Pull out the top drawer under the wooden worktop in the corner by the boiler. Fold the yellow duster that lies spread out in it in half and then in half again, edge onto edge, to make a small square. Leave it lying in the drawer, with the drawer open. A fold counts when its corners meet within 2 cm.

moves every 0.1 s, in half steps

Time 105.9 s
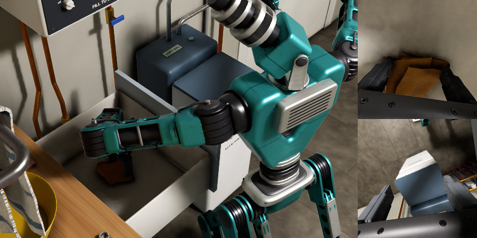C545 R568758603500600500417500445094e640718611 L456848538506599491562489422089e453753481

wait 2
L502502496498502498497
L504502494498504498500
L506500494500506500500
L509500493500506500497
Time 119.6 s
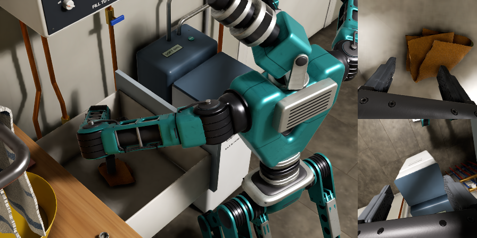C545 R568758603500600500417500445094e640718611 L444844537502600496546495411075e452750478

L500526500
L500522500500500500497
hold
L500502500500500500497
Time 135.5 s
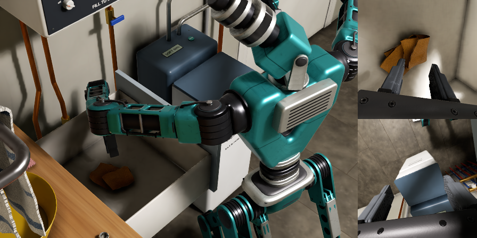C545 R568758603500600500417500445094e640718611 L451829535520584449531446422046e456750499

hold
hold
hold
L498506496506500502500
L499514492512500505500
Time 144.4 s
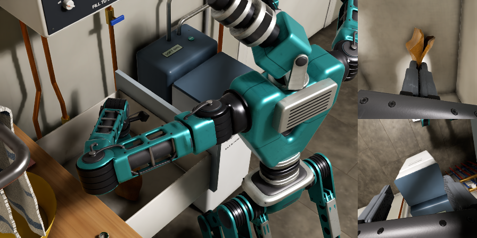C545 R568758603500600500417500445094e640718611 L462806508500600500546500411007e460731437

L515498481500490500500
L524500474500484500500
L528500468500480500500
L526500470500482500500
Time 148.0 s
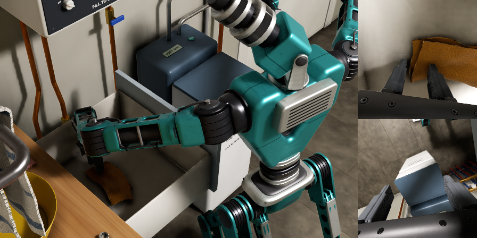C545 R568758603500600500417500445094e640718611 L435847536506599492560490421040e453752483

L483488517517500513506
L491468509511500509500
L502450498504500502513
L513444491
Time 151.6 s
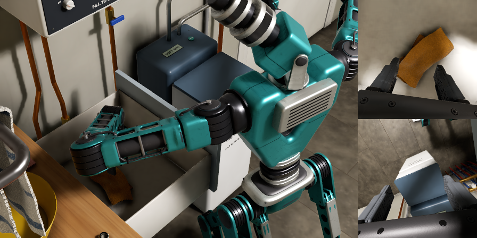C545 R568758603500600500417500445094e640718611 L456828522500600500455500411066e453740457

L502514500502534500497
L502514498500534500500e498496506
L502514498500534502497
L500512500500534502500
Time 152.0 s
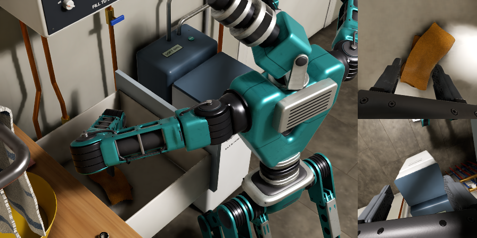C545 R568758603500600500417500445094e640718611 L457831522499600500433500426060e452740458

L502514496500534500500
L502514496500532500500
L502512498500530500496
L502508500500522500500
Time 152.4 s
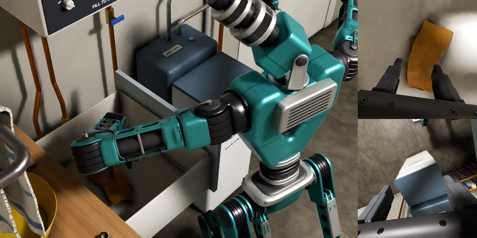C545 R568758603500600500417500445094e640718611 L457833522499600500418500443056e452741458

L500506500500514500500
hold
hold
hold
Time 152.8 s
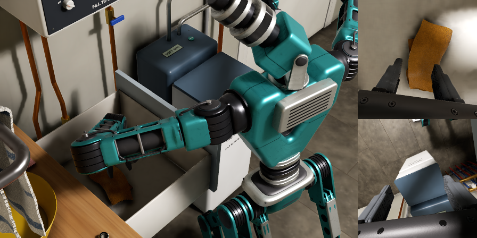C545 R568758603500600500417500445094e640718611 L457834522499600500415500448056e452741459

L502508500498500502497
L504520502496500504490
L504532504495500508500
L504536504495500510490
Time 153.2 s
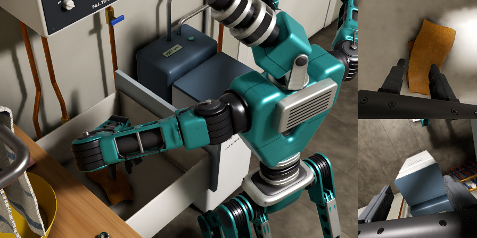C545 R568758603500600500417500445094e640718611 L458839522495600497415494448044e452743462

L504534504495500508500
L502530502
L500526500500500502500
L500526500
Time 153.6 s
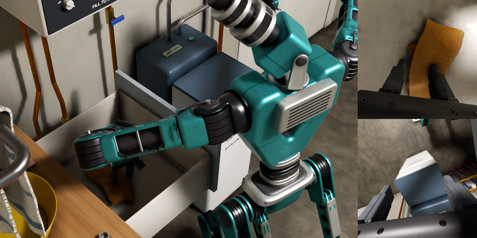C545 R568758603500600500417500445094e640718611 L458846522492600496415491448044e452747467

L500522500
L500518500
L500510500
hold
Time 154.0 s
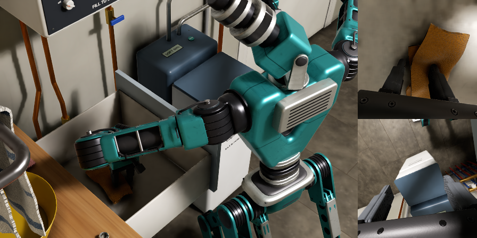C545 R568758603500600500417500445094e640718611 L458849523492600496415491448044e452749468

hold
L500500500
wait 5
L500500500500500500497
hold
L500500500500500500497
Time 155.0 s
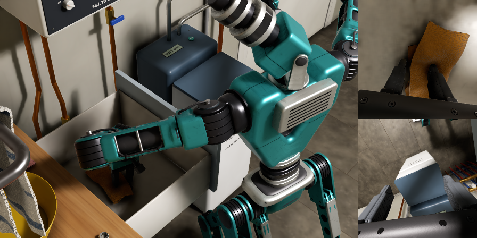C545 R568758603500600500417500445094e640718611 L458849523492600496415491448041e452749468

hold
L500500500500500500497
hold
hold
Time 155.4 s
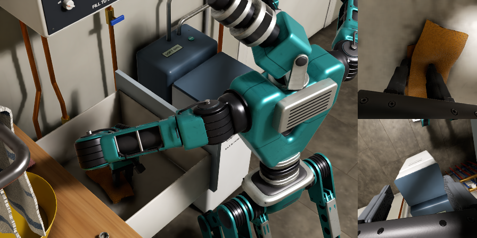C545 R568758603500600500417500445094e640718611 L458849522492600496415491448035e452749468

hold
L500500500500500500497
L500500500500500500508
L500500500500500500497
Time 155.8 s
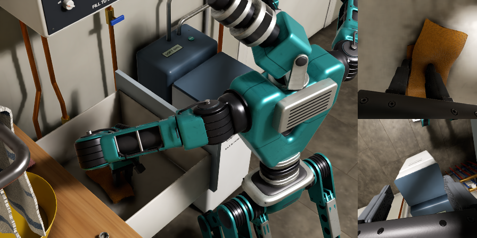C545 R568758603500600500417500445094e640718611 L458849522492600496415491448033e452749468

hold
hold
L500500500500500500497
hold
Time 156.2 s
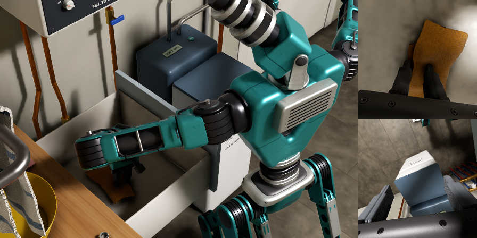C545 R568758603500600500417500445094e640718611 L458849522492600496415491448026e452749468

hold
L500500500500500500497
hold
L500500500500500500497
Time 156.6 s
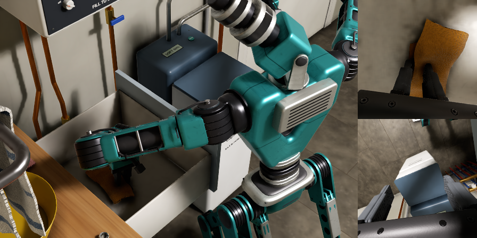C545 R568758603500600500417500445094e640718611 L458849523492600496415491448024e452749468

hold
L500500500500500500497
hold
hold
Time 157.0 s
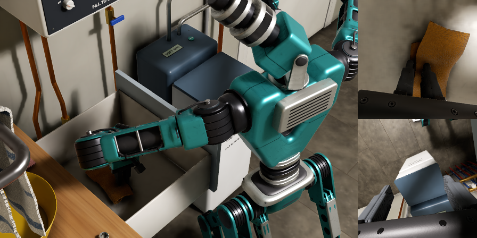C545 R568758603500600500417500445094e640718611 L458849523492600496415491448018e452749468

hold
L500502500500500500497
L500502500500500500496
hold
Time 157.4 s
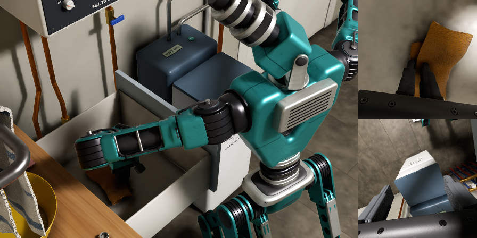C545 R568758603500600500417500445094e640718611 L458849523492600496415491448014e452749468

L500500500500500500497
hold
hold
L500502500500500500497
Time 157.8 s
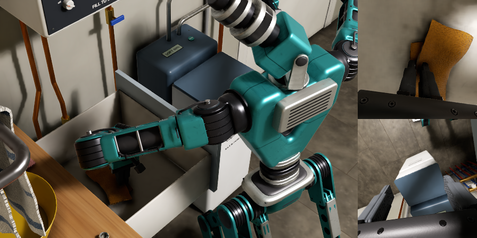C545 R568758603500600500417500445094e640718611 L458849523492600496415491448012e452749468

hold
hold
hold
L498492498500498496500
L496478496502496494500
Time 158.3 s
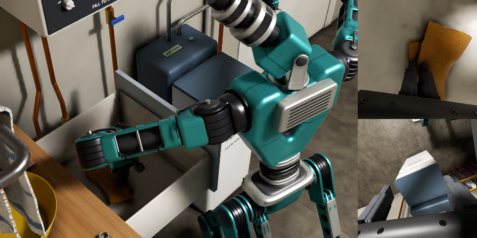C545 R568758603500600500417500445094e640718611 L458848523492600495415491448009e452748467

L492464493504494494497
L487454491507492492500
L483448491507492492500
L483448489502492494500
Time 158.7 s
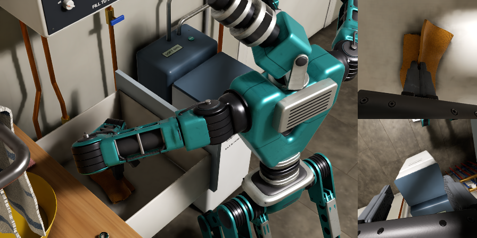C545 R568758603500600500417500445094e640718611 L455838521498600499418498443004e453743459

L481448487500490496500
L479450485500490498500
L481460487500492500496
L487474489
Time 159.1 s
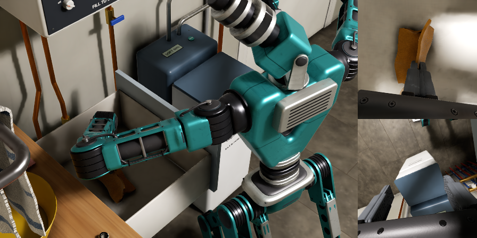C545 R568758603500600500417500445094e640718611 L451828517500600500422500437003e454738453

L494486496500498500500
L498496500500498500508
hold
L500500500500500500508
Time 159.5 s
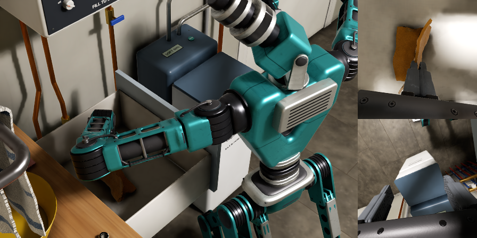C545 R568758603500600500417500445094e640718611 L450826517500600500423499437004e454738452

hold
hold
hold
hold
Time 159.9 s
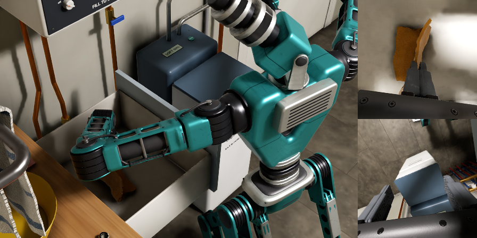C545 R568758603500600500417500445094e640718611 L450826517500600500423499437004e454738452

hold
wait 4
L504490504500498500500
L511476511500496500500
L519458517500494500500
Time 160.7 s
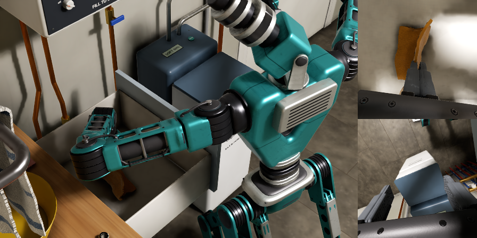C545 R568758603500600500417500445094e640718611 L451824518499600500423499436004e454737452

L525446522500492500500e496482504
L530444526500490500500e495486512
L536450533500490500500
L540462537500490498500
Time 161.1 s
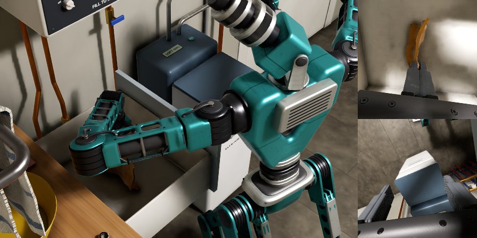C545 R568758603500600500417500445094e640718611 L457813523499600500427499431004e453735454

L539472539500490498500
L534482530500492500500
L523488520
L511494511
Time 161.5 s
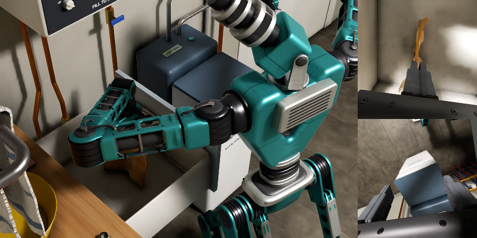C545 R568758603500600500417500445094e640718611 L465807530499600500432499427004e451735460

hold
hold
L500500500500498500500
hold
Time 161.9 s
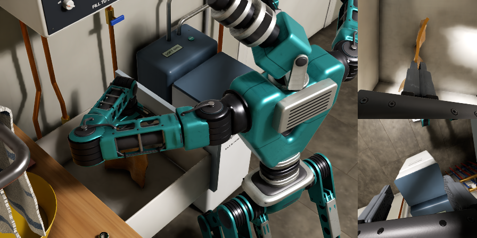C545 R568758603500600500417500445094e640718611 L466807531500600500432500426004e451735461

hold
hold
hold
hold
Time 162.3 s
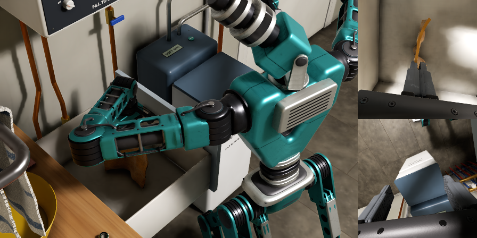C545 R568758603500600500417500445094e640718611 L466807531499600500432500426004e451735461

hold
hold
hold
hold
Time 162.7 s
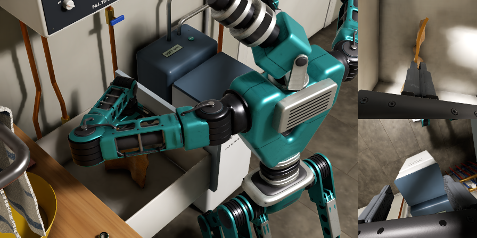C545 R568758603500600500417500445094e640718611 L466807531500600500432500426004e451735461

hold
hold
hold
hold
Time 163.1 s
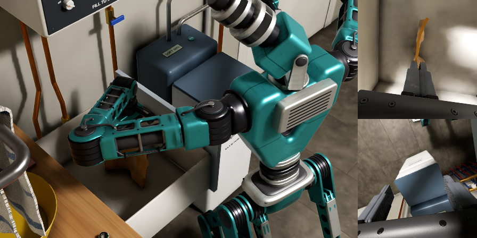C545 R568758603500600500417500445094e640718611 L466807531500600500432500426004e451735461

hold
hold
hold
hold
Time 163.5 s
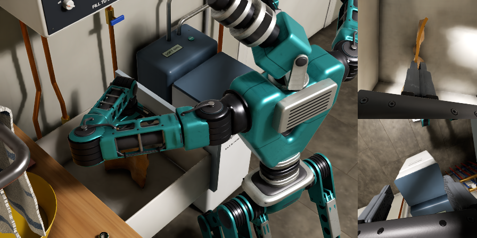C545 R568758603500600500417500445094e640718611 L466807531499600500432500426004e451735461

L496512498
L492526493
L485540487
L477554480502500498500
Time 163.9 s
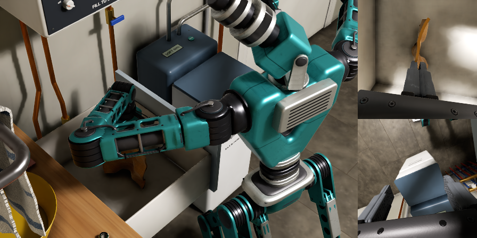C545 R568758603500600500417500445094e640718611 L464812530500600500432499426004e452736460

L472558474
L468556470502500498500
L466556466504500498500
L466554466504500496500
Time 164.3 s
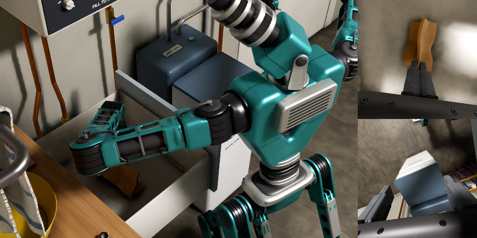C545 R568758603500600500417500445094e640718611 L458823524501600501432502426004e453739455

L466548468504500496500
L468546468504500496500
L468546468504500496500
L468544470
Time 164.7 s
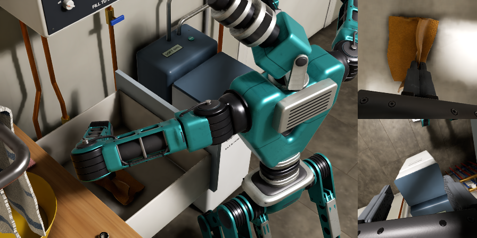C545 R568758603500600500417500445094e640718611 L450836516505600505432507427004e454740452

L472540472502500498500
L478536476504500498500
L479534479e500502502
L479532479502500498500e497504510
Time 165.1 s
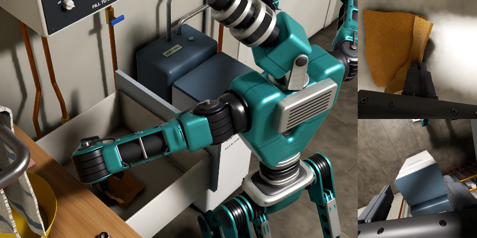C545 R568758603500600500417500445094e640718611 L445843511506600507432509427004e454741452

L483526485
L489520487500500500513
L494510494
L496504498
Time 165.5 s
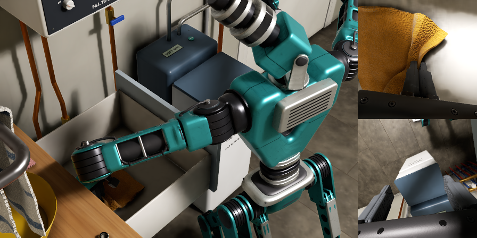C545 R568758603500600500417500445094e640718611 L441848507506600507432510427010e454742453

hold
L500500500500500500517
hold
hold
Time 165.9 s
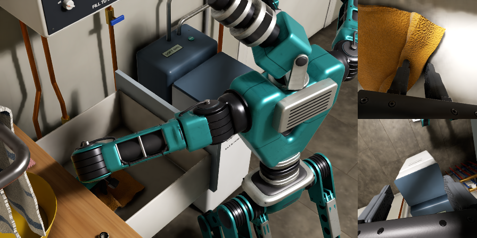C545 R568758603500600500417500445094e640718611 L441849507506600507432510427034e454742453

hold
hold
L496498496498500502500
L493492491494500506500
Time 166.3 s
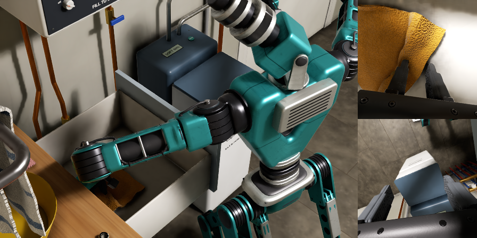C545 R568758603500600500417500445094e640718611 L440848506505600506432508427034e454742453

L494476494494500506500
L498458498494500506500
L504446502494498506500
L510440505496500504511
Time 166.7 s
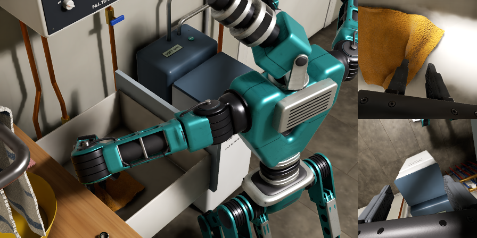C545 R568758603500600500417500445094e640718611 L440840506501600502432502426034e455739450

L522438507496500504500
L533434510498500502526
L545430515
L553430514498500500528
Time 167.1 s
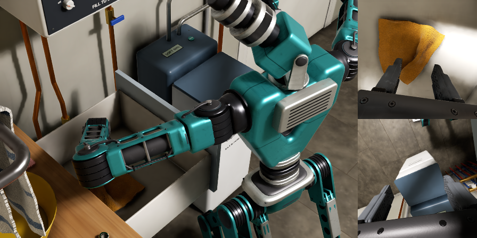C545 R568758603500600500417500445094e640718611 L449823509499600500432500427061e457735444

L555428516
L555428516500500498521
L551436514
L543446511500500500507
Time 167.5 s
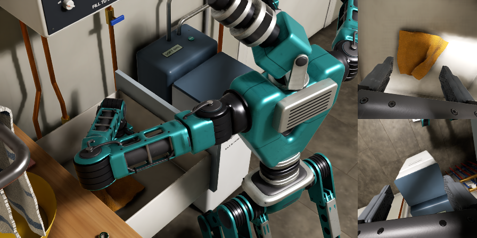C545 R568758603500600500417500445094e640718611 L461808512499600500432500427090e458733441

L532462508
L520476505
L508490503
hold
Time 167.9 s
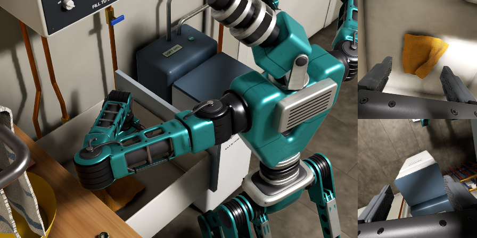C545 R568758603500600500417500445094e640718611 L464803513499600500432499426090e458732441

hold
L500500500
L500502500500500500497
L494510502500502500500
L486522503500506500500
